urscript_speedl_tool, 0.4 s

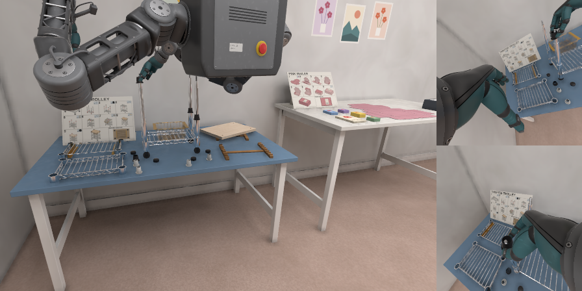R -384 117 1246, -48 77 -43, -49 17 85, 13, tips 15 26 124, 15 64 125, 6 45 63, -11 43 55. L -502 29 913, 0 100 0, 54 0 -84, 96, tips 15 12 123, 21 -106 124, 4 -106 125, -13 -107 122. Base. Camera 529, 1 34 94, 100 -2 0

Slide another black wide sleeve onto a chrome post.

speedl(in_tool([-0.016, 0.003, 0.018, -0.11, 0.00, -0.09]), a=5) # right
rq_move(255) # right
set_thumb([0.000, 0.000, 0.000]) # right
set_index([0.000, 0.000, 0.000]) # right
set_middle([0.000, 0.000, 0.000]) # right
set_ring([0.000, 0.000, 0.000]) # right
speedl(in_tool([0.000, 0.000, 0.000, 0.00, 0.00, 0.00]), a=5) # left
rq_move(0) # left
set_thumb([0.000, 0.000, 0.000]) # left
set_index([0.000, 0.000, 0.000]) # left
set_middle([0.000, 0.000, 0.000]) # left
set_ring([0.000, 0.000, 0.000]) # left
set_base([0.000, 0.000, 0.000])
